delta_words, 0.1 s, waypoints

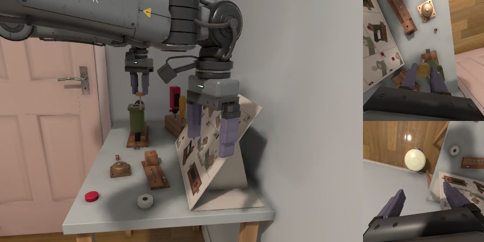R 57 175 423, 0 100 0, -51 0 86, 94. L -155 168 879, 0 100 0, -94 0 35, 33. Base. Camera 414, 1 31 95, 100 -2 0

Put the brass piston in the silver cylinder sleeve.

R right 0 L left 24 up 15 away 57 tipaway 0 close 10 B500500500
